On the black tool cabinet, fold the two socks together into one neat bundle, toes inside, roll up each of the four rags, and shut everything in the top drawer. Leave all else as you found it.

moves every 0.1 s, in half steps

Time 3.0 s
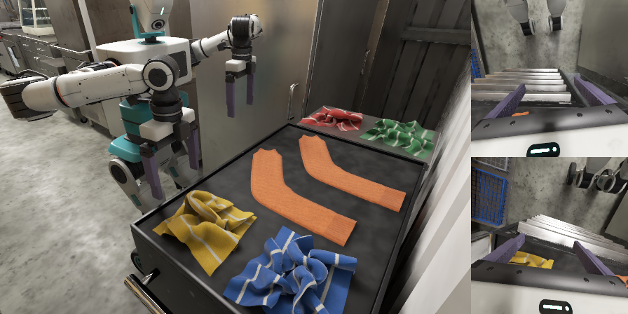C532 R462602381500600500550500586128e389549386 L504589471500600500550500587128e515530545

hold
E509498
E532492
E565483
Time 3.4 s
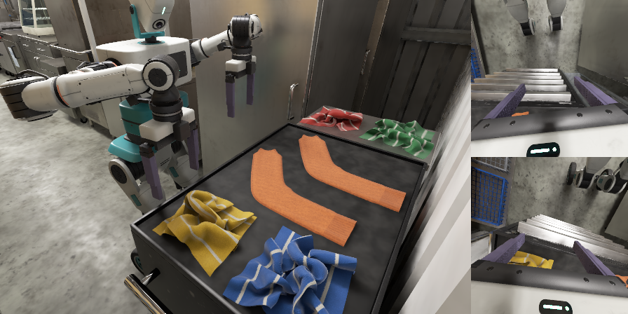C532 R462602381500600500550500586128e389549386 L504589471500600500550500587128e515530545

E597475
E621468
E632466
E628467
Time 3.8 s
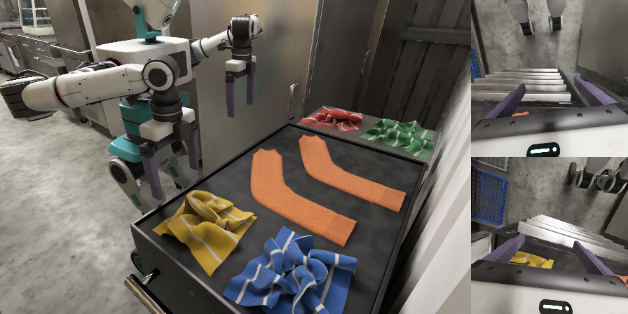C532 R462602381500600500550500586128e389549386 L504589471500600500550500587128e515530545

E610472
E579479
hold
hold
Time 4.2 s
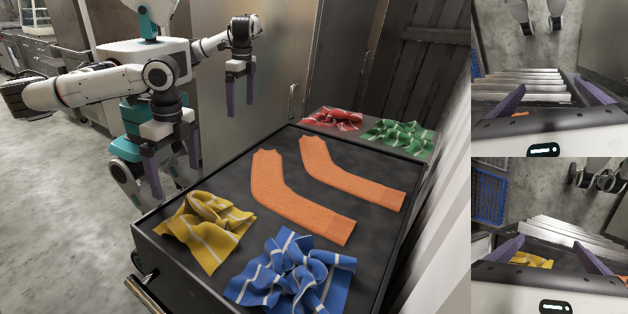C532 R462602381500600500550500586128e389549386 L504589471500600500550500587128e515530545

hold
hold
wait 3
R500498500 L500498500
R500486500e500486500 L500486500e500486500
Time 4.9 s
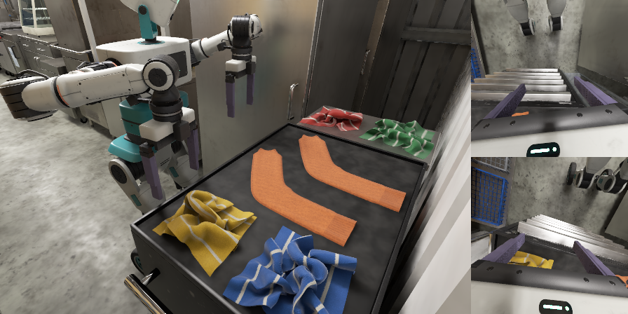C532 R462601381500600500550500586128e389549386 L504589471500600500550500587128e515530545

R500470500e500470500 L500470500e500470500
R500456500e500460500 L500456500e500460500
R500450500e502456500 L500450500e498456500
R500454500e502458500 L500452500e498456500
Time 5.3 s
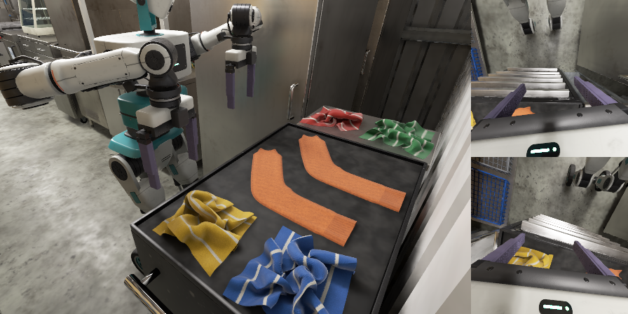C532 R462592381500600500550500586128e389540386 L504580471500600500550500587128e515521545

R500460500e500460500 L500460500e500460500
R500460500e500460500 L500460500e500460500
R500460500e500460500 L500462500e500460500
R500470500e498462500 L500470500e502464500
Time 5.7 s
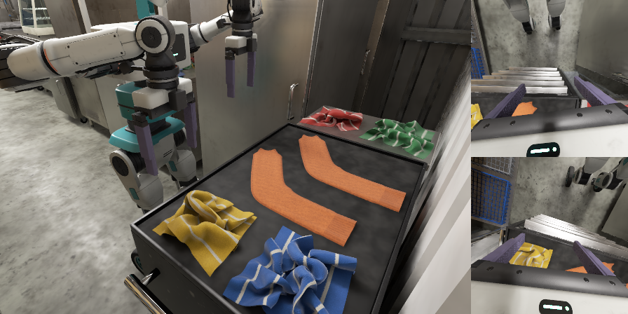C532 R462583381500600500550500586128e389532386 L504571471500600500550500587128e515512545

R500486500e498476500 Le502478500
L500498500
R500502500
hold
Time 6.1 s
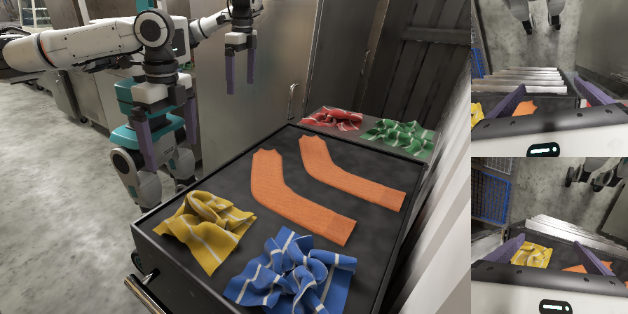C532 R462582381500600500550500586128e389529386 L504570471500600500550500587128e515510545

hold
E499501
E485513
E456535
E423561
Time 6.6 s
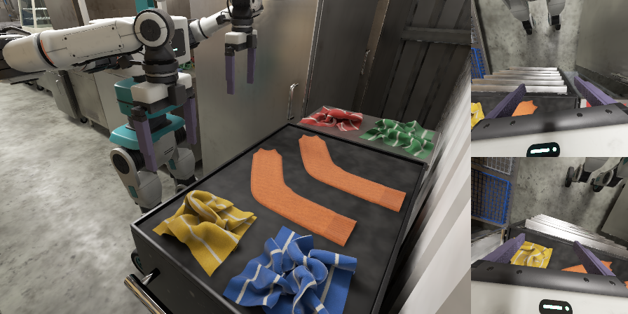C532 R462582381500600500550500586128e389529386 L504569471500600500550500587128e515510545

E396582
E385591
E392585
E417565
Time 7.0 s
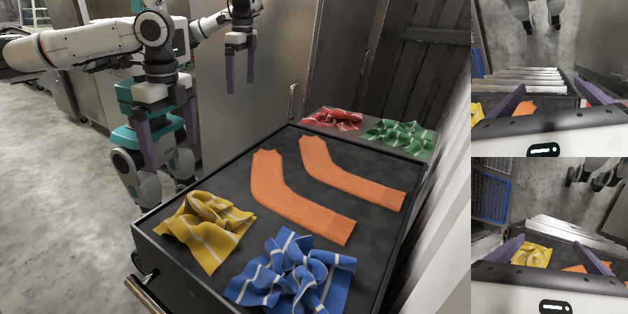C532 R462582381500600500550500586128e389529386 L504569471500600500550500587128e515509545

E451538
hold
hold
hold
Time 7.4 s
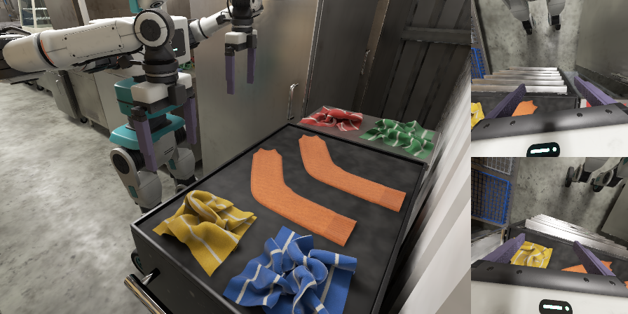C532 R462582381500600500550500586128e389529386 L504569471500600500550500587128e515509545

hold
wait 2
B500500499
B502500493
B505500483
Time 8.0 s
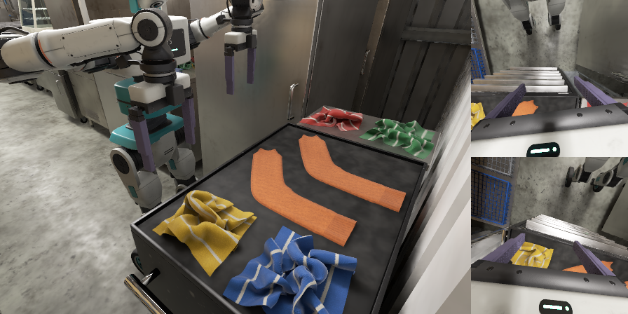C532 R461581380500600500552500586128e388529386 L504569470500600500551500586128e515509544

B508500472
B511500462
R499500498 L499500498 B513499453
B515499445
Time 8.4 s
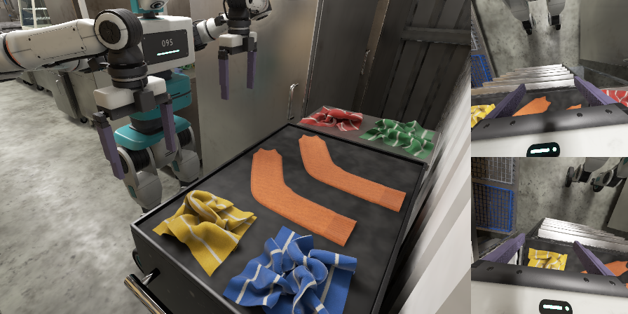C532 R447582372500600500562500578128e377529386 L501569455500600500562500579128e521509529

R496500498 B517499438
L499500499 B519499432
B521499428
B521499425
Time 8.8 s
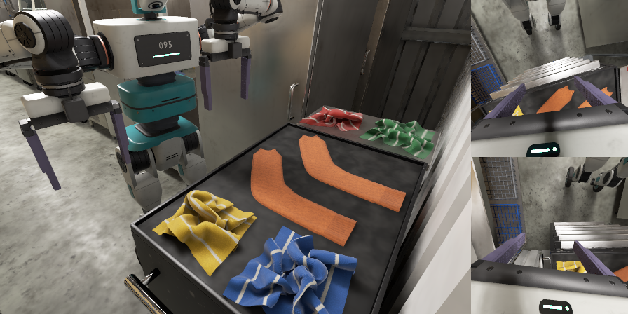C532 R421582361500600500577500564128e356529391 L492569431500600500577500564128e527509501

B521498423
L498500499 B522498422
B522498423
B520499426
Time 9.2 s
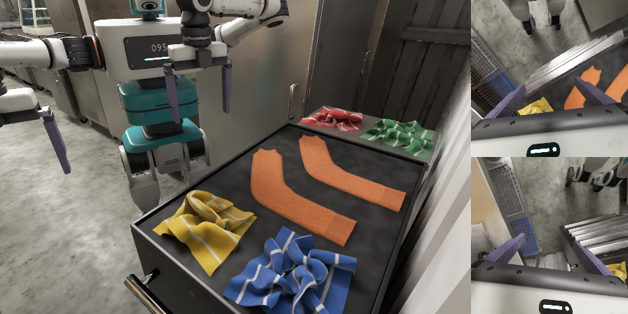C532 R390582356500600500590500543128e334529400 L475570407500600500590500544128e526509466

B519499431
B518499437
B516499444
L502500500 B513499451
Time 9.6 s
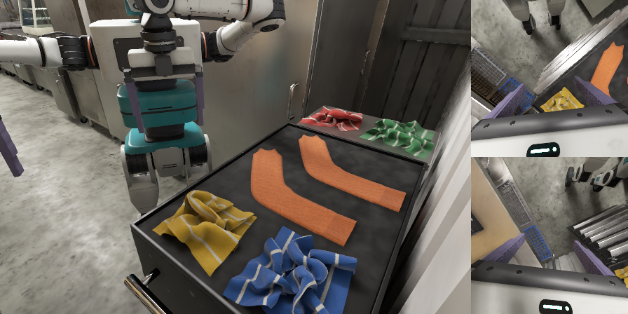C532 R366582358500600500597500526128e318529412 L459570392500600500597500526128e519510439

B511499460
R502500500 B509500470
B506500480
B502500490
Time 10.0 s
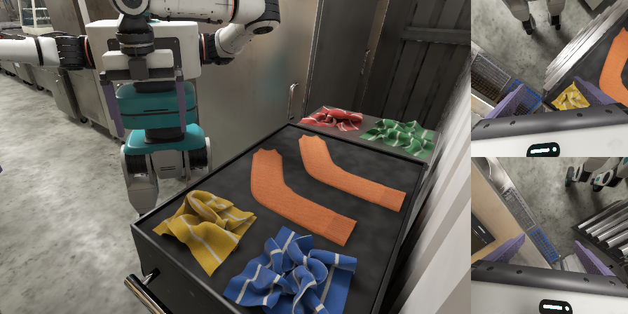C532 R356582360500600500598500518128e311529419 L451570386500600500598500518128e514509426

R502498500 L502500500 B502500504
B507500522
R504500498 L504502498 B514501539
L504502496 B519501552
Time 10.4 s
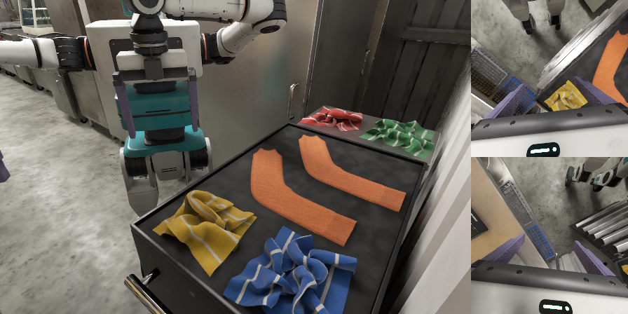C532 R367582351500600500597500526128e317529409 L461570385500600500597500526128e519510429

R504502497 L504502499 B521501559
B520501558
B517501549
B512501535
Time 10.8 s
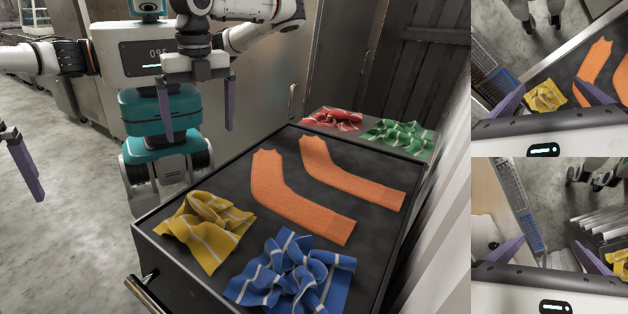C532 R395582335500600500591500541128e335529383 L481570384500600500591500541128e531510438

R496498501 L497498501 B506500518
R495498503
R495498502 L496498501 B499500500
R497500501 B500500502
